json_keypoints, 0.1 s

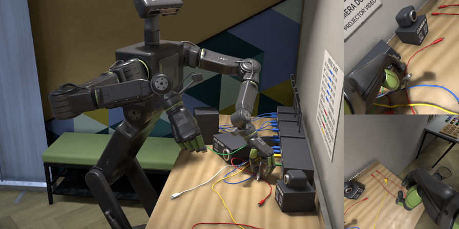R 424 -392 289, 28 46 -84, 60 -77 -22, 8, tips 18 31 106, 18 64 108, 6 44 74, -10 40 66, -21 39 60. L 503 0 36, 1 -10 -99, -100 6 -1, 29, tips 15 -25 124, 24 -69 126, 6 -69 125, -9 -39 64, -21 -38 58. Base. Camera 846 -1393 794, -44 83 -35, 89 46 0
{"right": {"points": [389.6, -447.8, 390.0, 415.3, -381.2, 292.5, 432.1, -402.8, 286.2], "thumb": [17.8, 30.6, 106.3], "index": [17.6, 63.7, 108.1], "middle": [6.3, 43.5, 74.0], "ring": [-10.0, 40.1, 65.7], "little": [-21.4, 39.4, 59.5]}, "left": {"points": [502.3, 12.7, 155.4, 478.6, 1.6, 35.7, 527.7, -1.4, 36.4], "thumb": [15.0, -24.8, 124.2], "index": [23.9, -69.0, 125.6], "middle": [6.2, -69.0, 125.3], "ring": [-9.4, -38.8, 64.2], "little": [-21.0, -38.3, 57.8]}, "base": [0.0, 0.0, 0.000]}

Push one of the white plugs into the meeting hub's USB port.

{"right": {"points": [389.9, -448.3, 389.5, 415.7, -381.9, 292.0, 432.3, -403.2, 285.8], "thumb": [17.7, 30.8, 106.3], "index": [17.5, 63.4, 108.1], "middle": [6.2, 43.7, 74.3], "ring": [-10.2, 39.8, 65.9], "little": [-20.7, 39.5, 58.8]}, "left": {"points": [500.9, 9.6, 152.4, 478.6, -3.8, 32.7, 527.6, -1.5, 33.4], "thumb": [15.2, -24.6, 124.1], "index": [24.0, -69.2, 125.6], "middle": [6.2, -69.2, 125.3], "ring": [-9.4, -39.0, 64.2], "little": [-21.0, -38.4, 58.6]}}
